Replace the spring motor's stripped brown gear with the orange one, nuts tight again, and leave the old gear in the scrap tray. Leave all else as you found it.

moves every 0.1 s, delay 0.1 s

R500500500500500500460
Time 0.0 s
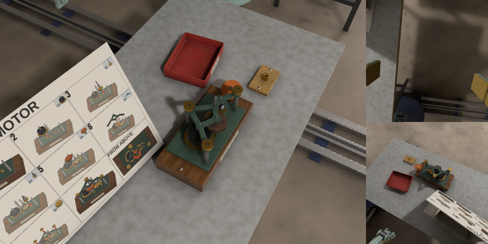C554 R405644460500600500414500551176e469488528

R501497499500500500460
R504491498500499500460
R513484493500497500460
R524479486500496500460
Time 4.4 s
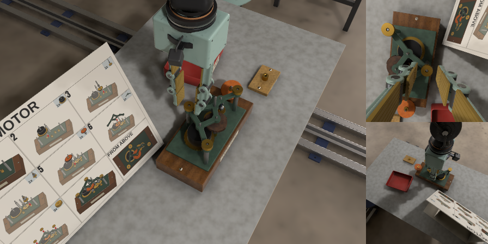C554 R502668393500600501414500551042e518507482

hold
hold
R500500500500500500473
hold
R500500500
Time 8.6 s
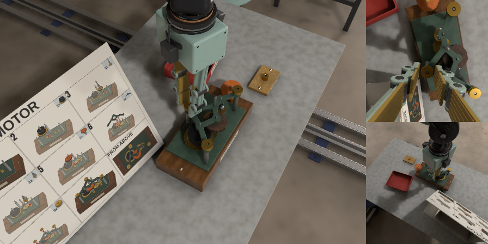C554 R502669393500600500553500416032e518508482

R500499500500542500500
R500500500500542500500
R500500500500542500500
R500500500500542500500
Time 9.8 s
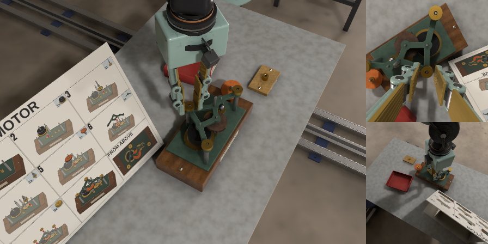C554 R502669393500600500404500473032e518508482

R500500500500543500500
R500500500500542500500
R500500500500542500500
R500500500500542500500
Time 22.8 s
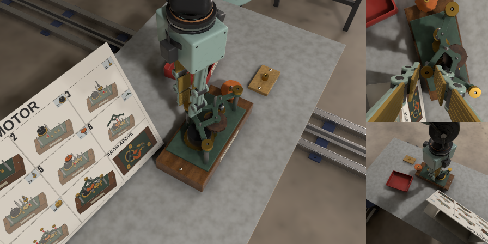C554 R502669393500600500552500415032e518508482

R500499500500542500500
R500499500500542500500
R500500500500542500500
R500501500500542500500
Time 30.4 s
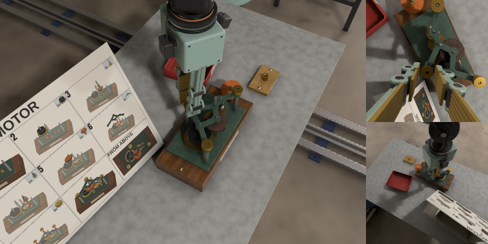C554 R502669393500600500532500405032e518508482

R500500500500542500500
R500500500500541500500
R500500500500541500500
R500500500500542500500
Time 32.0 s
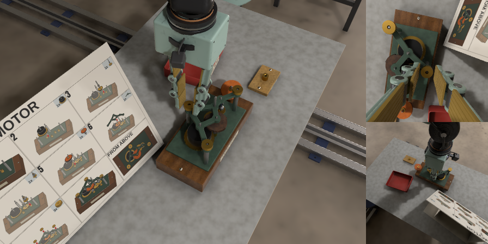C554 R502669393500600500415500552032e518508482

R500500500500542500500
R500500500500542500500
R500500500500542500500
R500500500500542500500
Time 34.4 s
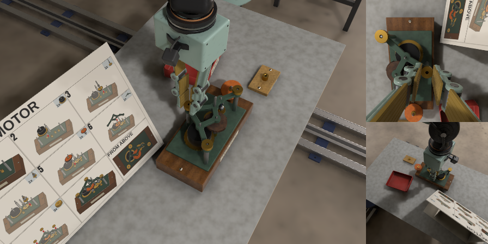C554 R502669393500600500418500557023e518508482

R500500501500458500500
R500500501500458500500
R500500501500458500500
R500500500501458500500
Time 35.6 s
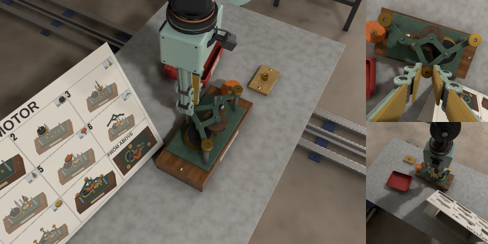C554 R502669393499600501468500405023e518508482

R500500500500458500500
R500500500500458501500
R500500500500457501500
R500500500500458499500
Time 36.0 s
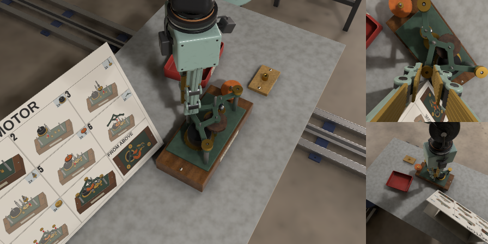C554 R502669393499600500529500404023e518508482

R500500500500458500500
R500500500500458500500
R500500500500460500510
R500500500500473500508
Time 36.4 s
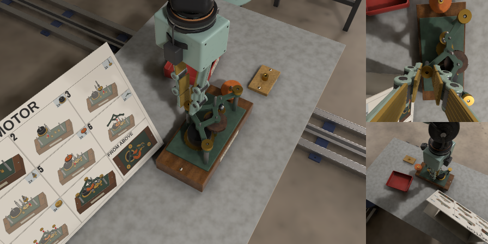C554 R502669393500600500579500439023e518508482

hold
hold
R500500500500503500500
R500500500500516500500
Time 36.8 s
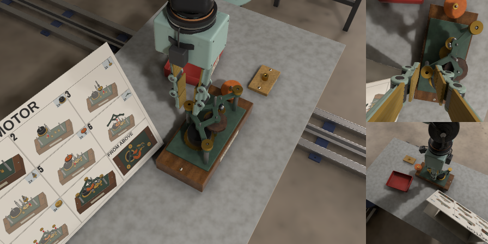C554 R502669393500600500588500453032e518508482

R500500500500531500500
R500500500500540500500
R500500500500542500500
R500500500500543500500
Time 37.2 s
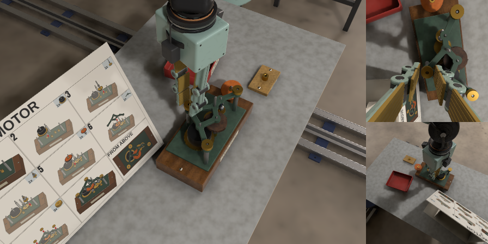C554 R502669393500600500559500419031e518508482

R500500500500542500500
R500500500500542500500
R500500500500542500500
R500500500500542500500
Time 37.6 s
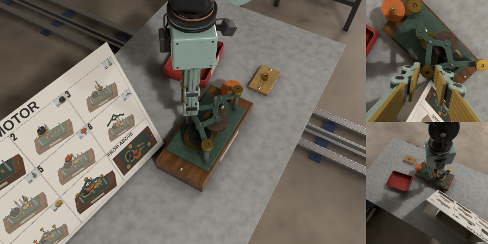C554 R502669393500600500501500400031e518508482

R500500500500542500500
R500500500500542500500
R500500500500541500500
R500500500500541500500
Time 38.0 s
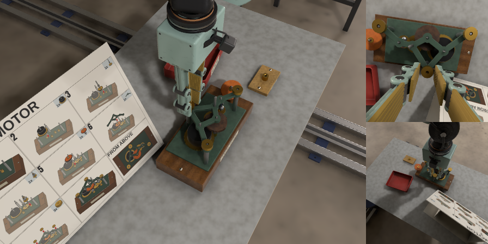C554 R502669393500600500443500418031e518508482

R500500500500542500500
R500500500500542500500
R500500500500542500500
R500500500500542500500
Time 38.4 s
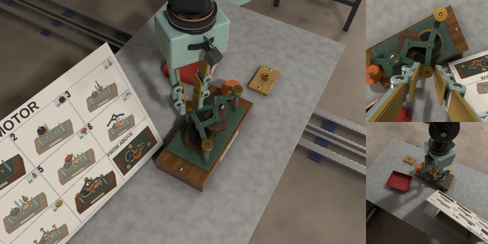C554 R502669393500600500406500465031e518508482

R500500500500542500500
R500500500500542500500
R500500500500541500500
R500500500500542500500
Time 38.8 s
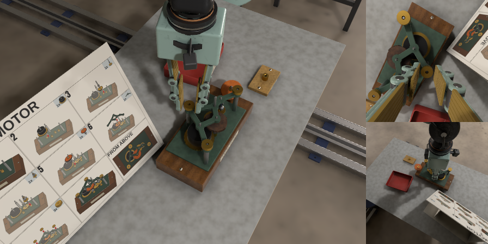C554 R502669393500600500403500526031e518508482

R500500500500542500500
R500500500500542500500
R500500500500542500500
R500500500500541500500
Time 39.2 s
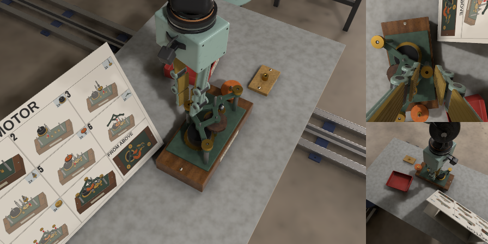C554 R502669393500600500436500577031e518508482

R500500500500541500500
R500500500500542500500
R500500500500542500500
R500500500500542500500
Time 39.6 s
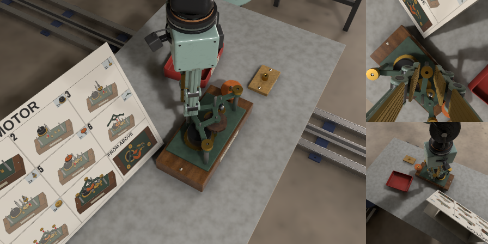C554 R502669393500600500492500600031e518508482

R500500500500537500488
R500500500500523500500
R500500500500510500500
R500500500500503500492
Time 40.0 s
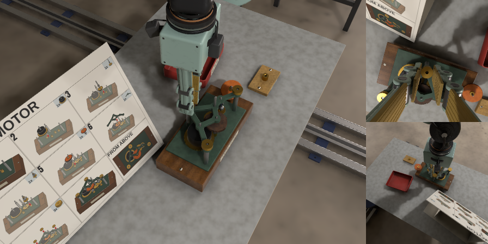C554 R502669393500600500535500594024e518508482

hold
hold
R500500500499499500504
hold
hold
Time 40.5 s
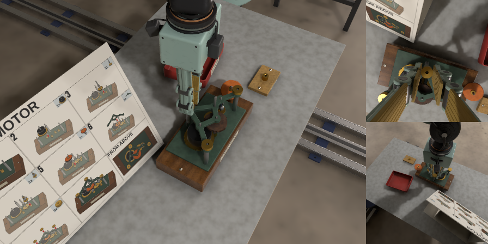C554 R502669393500600500536500593024e518508482

R500500500500483500500
R500500500500465500500
R500500500500457500500
R500500500500457500500
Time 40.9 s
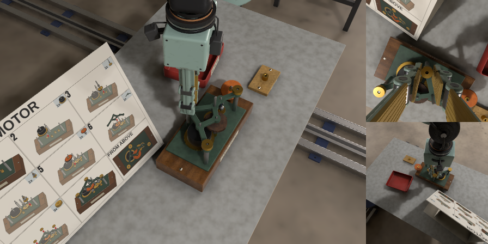C554 R502669393500600500513500599024e518508482

R500499500500458500500
R500499501500458500500
R500499501500458500500
R500499501500457500500
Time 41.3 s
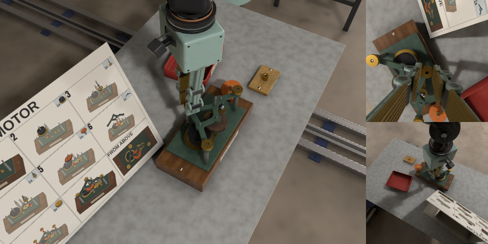C554 R502669393500600500452500588024e518508482

R500499501500457500500
R500499501500457500500
R500499501500457500500
R500499501500458500500
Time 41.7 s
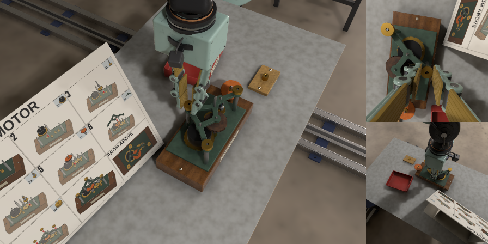C554 R502669393500600500410500543024e518508482

R500499501500458500500
R500499501500458500500
R500499501500457500500
R500498501500457500500
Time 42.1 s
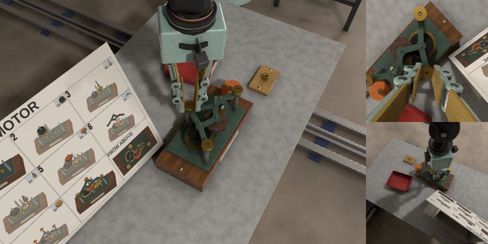C554 R502669393500600500402500483024e518508482

R500498501500457500500
R500498501500458500500
R500498501500458500500
R500498501500457501500
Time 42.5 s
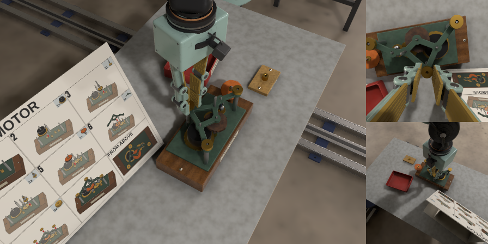C554 R502668393500600500430500428024e518507482

R500498500500457501500
R500498500500457500500
R500498500500458500500
R500498500500458500500
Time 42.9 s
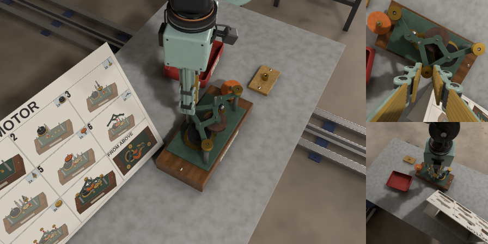C554 R502668393500600500486500401024e518508482

R500498500500457501500
R500498500500457500500
R500497500500457500500
R500497500500457500500
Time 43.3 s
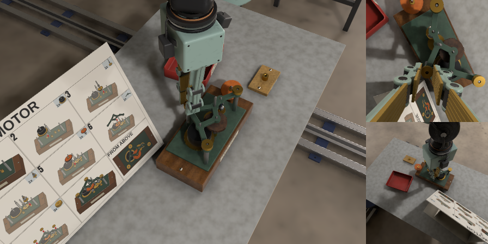C554 R502668393500600500546500411024e518508482

R500499501500457500500
R500501501500460500500
R500500500500475500500
R500498500
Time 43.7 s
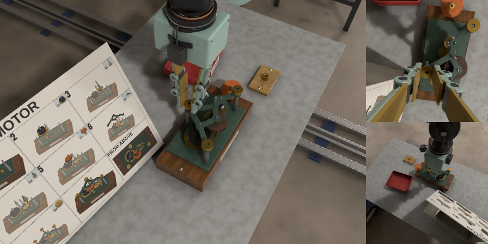C554 R502668393500600500589500454024e518507482

R500497500
R500497500
hold
R500499500
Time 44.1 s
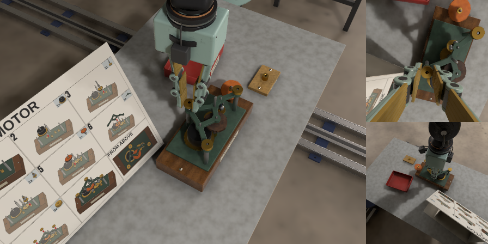C554 R502667393500600500592500461024e518507483

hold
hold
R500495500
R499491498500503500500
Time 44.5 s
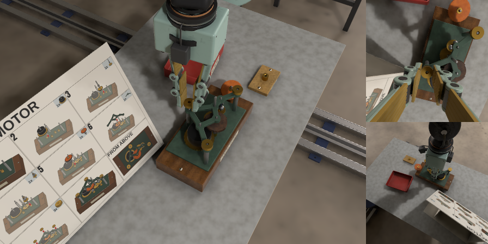C554 R502666393500600500592500461024e518507483

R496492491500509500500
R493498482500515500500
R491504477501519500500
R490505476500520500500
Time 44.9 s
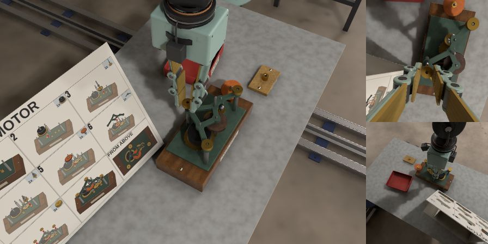C554 R501664390500600500587500450025e517508482

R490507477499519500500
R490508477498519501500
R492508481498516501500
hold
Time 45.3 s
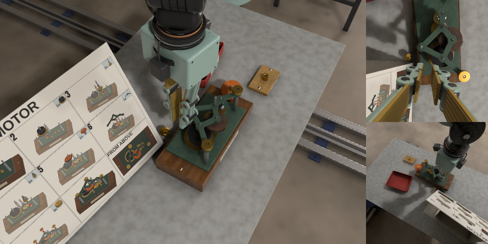C554 R497666380500600501569501428018e515516475

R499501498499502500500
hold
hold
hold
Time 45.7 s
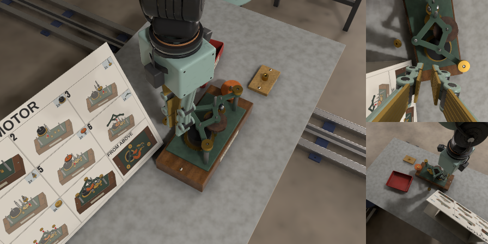C554 R496667377500600501564500423018e514518474

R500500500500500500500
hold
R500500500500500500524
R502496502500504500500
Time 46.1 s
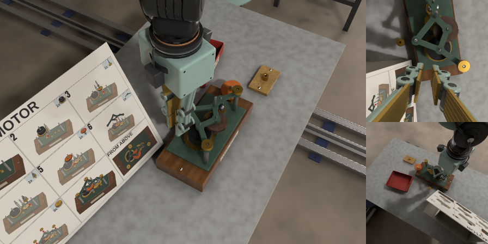C554 R496668377500600501564500423018e514518474

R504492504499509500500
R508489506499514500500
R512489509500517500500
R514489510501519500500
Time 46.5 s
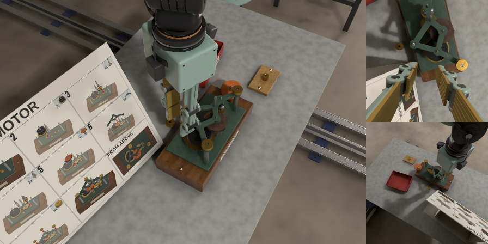C554 R498665379500600500554499416042e515515476

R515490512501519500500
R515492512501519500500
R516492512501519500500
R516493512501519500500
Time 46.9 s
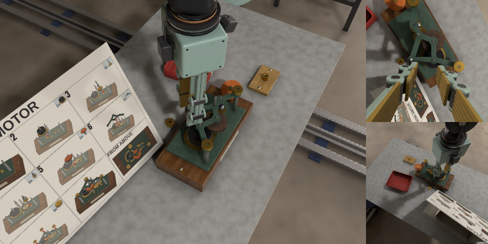C554 R504661384500600500529500404042e519510480

R516494512500519500500
R516495512500519500500
R516495513501519499500
R516496513501519499500
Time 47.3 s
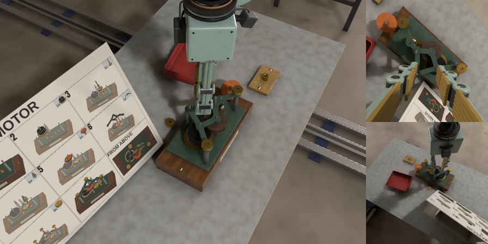C554 R510658389499600499501499400042e523504484

R516497513501519499500
R517498513501519500500
R516500513501519500500
R517499513501519499500
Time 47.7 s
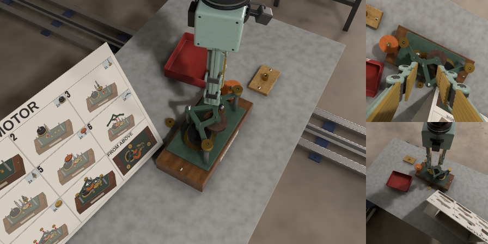C554 R517657394500600499473499404042e527500488

R517499513500519499500
R516502512500519500500
R516504513501519500500
R516505512501519499500
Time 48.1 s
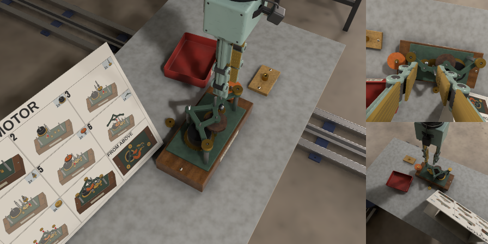C554 R524657399499600499447499415042e531497491

R515507512501519499500
R513511511501519499500
R511515509501518500500
R507517505500514500500
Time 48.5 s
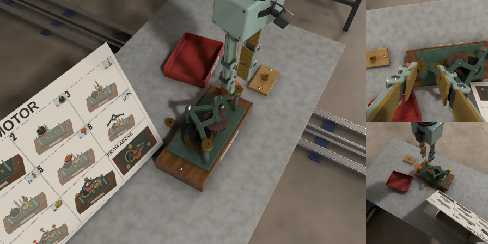C554 R530660404500600500426500433042e534496491

R504516502500509500500
R500515500500504499500
R500514500
R500509501
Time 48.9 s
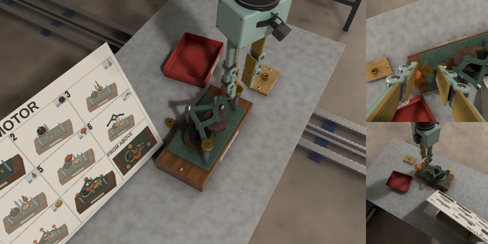C554 R532667406500600500416500445042e535499489

R500503500500500500500
hold
R500500500500500500473
hold
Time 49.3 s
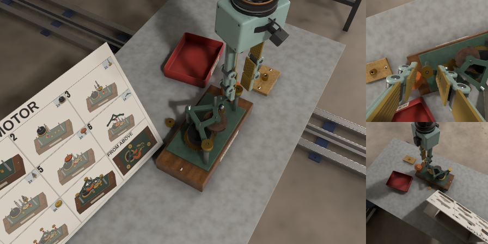C554 R532669406500600500416500445042e535500487

R500500500
hold
hold
hold
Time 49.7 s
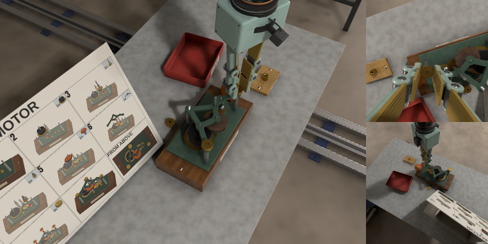C554 R532669406500600500416500445024e535500487

hold
hold
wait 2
R500500500500483500500
R500500500500466500500
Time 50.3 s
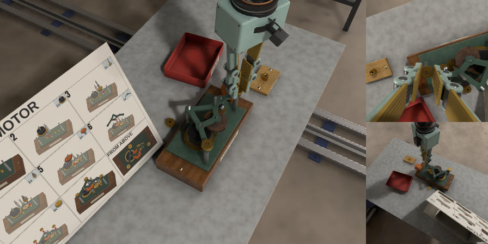C554 R532669406500600500417500444023e535500487

R500500500500458500500
R500500500500458500500
R500500500500458500500
R500500500500458500500
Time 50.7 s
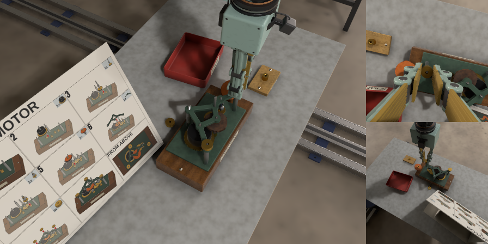C554 R532669406500600500464500407023e535500487

R500500500500458500500
R500500500500458500500
R501500500500458500500
R501500500500459500500
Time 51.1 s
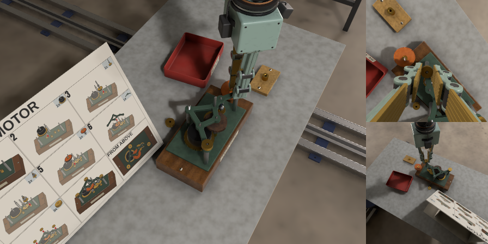C554 R532669406500600500524500403023e535500488

R500500500500459500500
R500500500500458500500
R500500501500458500500
R500500501500458500500
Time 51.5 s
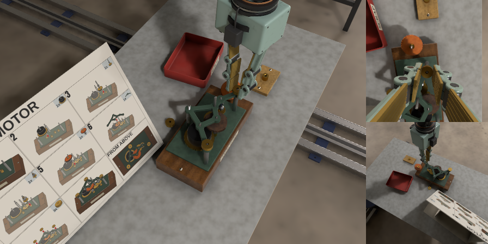C554 R532669406500600500576500435023e535500488

R500500501500461500510
R500500501500475500508
hold
hold
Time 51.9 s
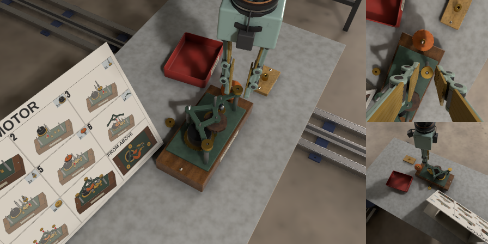C554 R532669406500600500597500474034e535500488

R500500500501503500500
R500500500501517500500
R500500499500533500500
R500500500500542500500
